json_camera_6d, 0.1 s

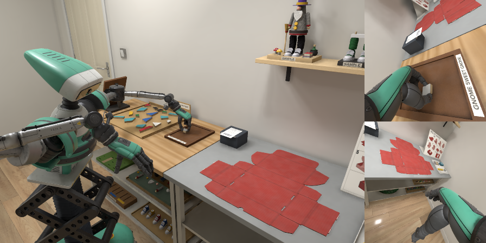R -167 168 894, 3 92 39, 100 -1 -6, 96, tips 15 -12 123, 21 106 124, 4 106 125, -13 107 122, -28 104 102. L 19 50 1638, 3 92 39, -94 -10 32, 11, tips 15 -29 124, 16 -65 125, 6 -45 63, -10 -43 56, -22 -42 51. Base. Camera 725, -3 -92 -39
{"right": {"position": [-0.167, 0.168, 0.894], "rotation": [0.047, -0.393, 0.918, 0.998, -0.013, -0.057], "gripper": 0.096, "thumb": [0.015, -0.012, 0.123], "index": [0.021, 0.106, 0.124], "middle": [0.004, 0.106, 0.125], "ring": [-0.013, 0.107, 0.122], "little": [-0.028, 0.104, 0.102]}, "left": {"position": [0.019, 0.050, 1.638], "rotation": [-0.336, 0.381, -0.861, -0.941, -0.104, 0.321], "gripper": 0.011, "thumb": [0.015, -0.029, 0.124], "index": [0.016, -0.065, 0.125], "middle": [0.006, -0.045, 0.063], "ring": [-0.010, -0.043, 0.056], "little": [-0.022, -0.042, 0.051]}, "base": [0.000, 0.000, 0.000]}

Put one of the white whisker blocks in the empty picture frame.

{"right": {"position": [-0.167, 0.168, 0.894], "rotation": [0.047, -0.393, 0.918, 0.998, -0.013, -0.057], "gripper": 0.096, "thumb": [0.015, -0.012, 0.123], "index": [0.021, 0.106, 0.124], "middle": [0.004, 0.106, 0.125], "ring": [-0.013, 0.107, 0.122], "little": [-0.028, 0.104, 0.102]}, "left": {"position": [0.019, 0.055, 1.640], "rotation": [-0.336, 0.382, -0.861, -0.941, -0.104, 0.321], "gripper": 0.000, "thumb": [0.017, -0.040, 0.121], "index": [0.017, -0.056, 0.123], "middle": [0.006, -0.045, 0.063], "ring": [-0.010, -0.043, 0.056], "little": [-0.021, -0.041, 0.051]}, "base": [0.000, 0.000, -0.001]}
